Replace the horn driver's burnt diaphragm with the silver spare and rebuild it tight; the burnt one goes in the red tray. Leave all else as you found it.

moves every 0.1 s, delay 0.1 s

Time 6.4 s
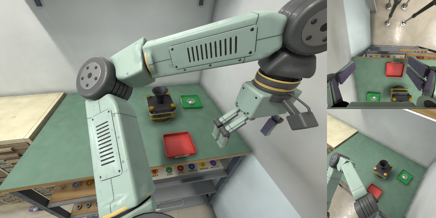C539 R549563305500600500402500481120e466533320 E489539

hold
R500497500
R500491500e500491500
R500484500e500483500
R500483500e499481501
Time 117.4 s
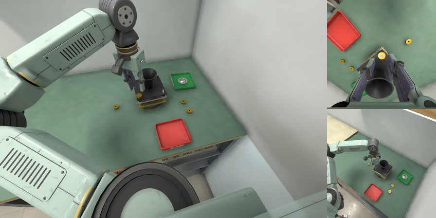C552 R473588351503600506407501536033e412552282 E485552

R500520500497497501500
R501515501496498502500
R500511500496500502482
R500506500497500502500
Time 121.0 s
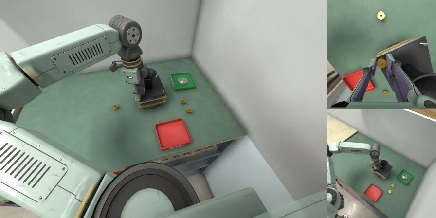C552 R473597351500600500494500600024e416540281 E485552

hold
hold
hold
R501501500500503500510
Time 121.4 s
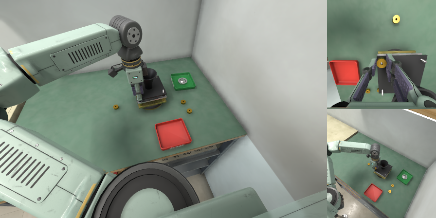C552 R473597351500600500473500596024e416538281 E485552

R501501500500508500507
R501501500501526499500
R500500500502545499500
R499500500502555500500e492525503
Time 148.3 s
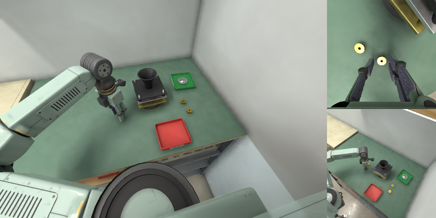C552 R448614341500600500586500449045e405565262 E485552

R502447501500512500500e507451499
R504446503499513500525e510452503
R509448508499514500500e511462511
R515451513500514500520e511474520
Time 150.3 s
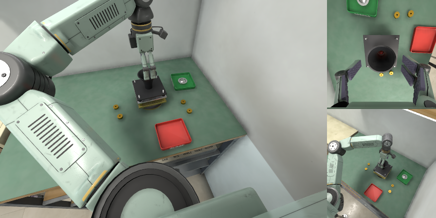C552 R482578368500600499530500405100e427540301 E485552

hold
R500507499
R500514500
R499517500
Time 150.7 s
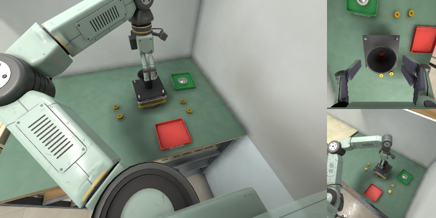C552 R482580368500600500530500405100e427540301 E485552

R499515500501500500474
R500510500
R500505500
hold
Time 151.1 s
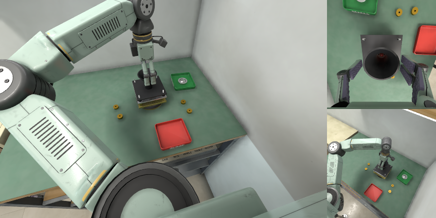C552 R482585368500600500530500405088e425543300 E485552

hold
R500500500
hold
R500500500500500500492
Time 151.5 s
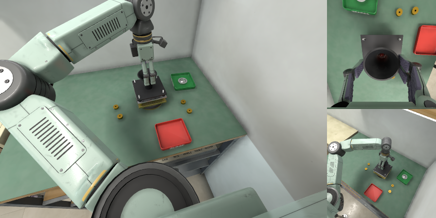C552 R482585368500600501530500405081e425544300 E485552

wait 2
R500496500
R500491500
R500484500
R500479500
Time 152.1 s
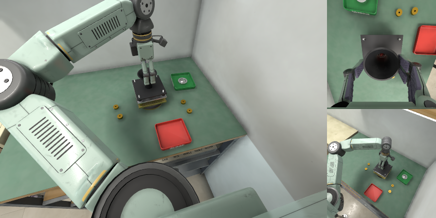C552 R482583368500600500530500405081e426542300 E485552

R500473500
R498469501
R488465506
R476466513
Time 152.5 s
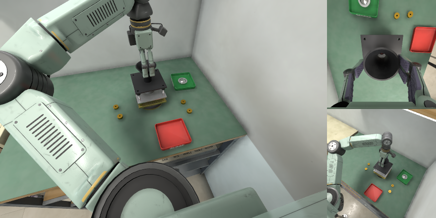C552 R481572369500600500530500405081e428537300 E485552

R463480521
R455496525
R449507528
R450510527
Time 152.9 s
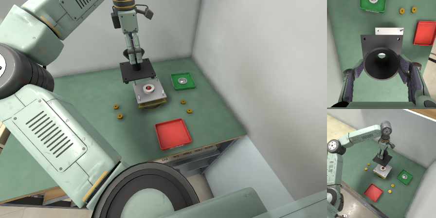C552 R465565377501600500530500405081e429537301 E485552

R451511527
R452513527
R454521525
R460531522
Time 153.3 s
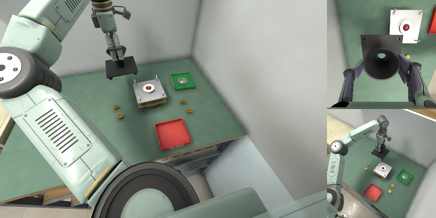C552 R445570389501600500530500405081e431541306 E485552

R471542516
R481550511
R491553505
R497548502500500500500
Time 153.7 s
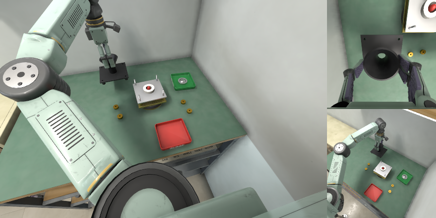C552 R435585394500600500530500405081e429548307 E485552

R500539500
R501527500
R501516500
R500508500500500500519
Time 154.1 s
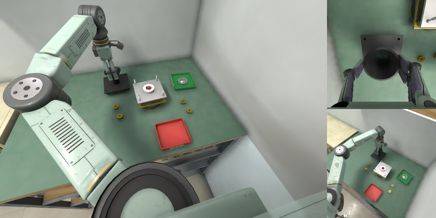C552 R434603395500600500530500405081e425557306 E485552

hold
R500501500
hold
hold
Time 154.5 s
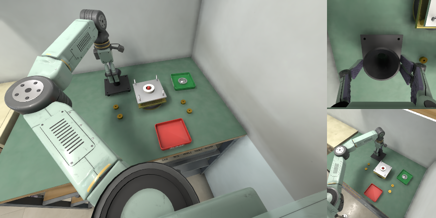C552 R434604395500600500530500405099e425557306 E485552

hold
hold
hold
R500491500
R502482498500500500487
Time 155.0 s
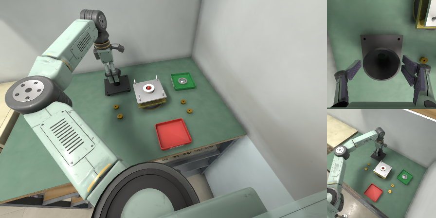C552 R434603395500600500530500405100e425557306 E485552

R512471493
R523468487500500500474
R533472482
R540479479500500500480
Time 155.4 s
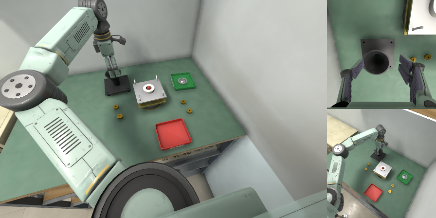C552 R442591390500600500530500405080e425551304 E485552

R542486477
R544488476
R545488475
R544489476
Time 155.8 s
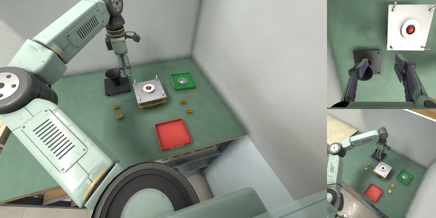C552 R460586380500600501530501405068e424547300 E485552

R544490476
R544494476
R538505479
R530515484
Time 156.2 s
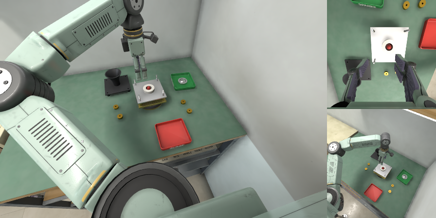C552 R478584371499600501530501405068e425544300 E485552

R517519491
R507518497
R501513500
R500509500
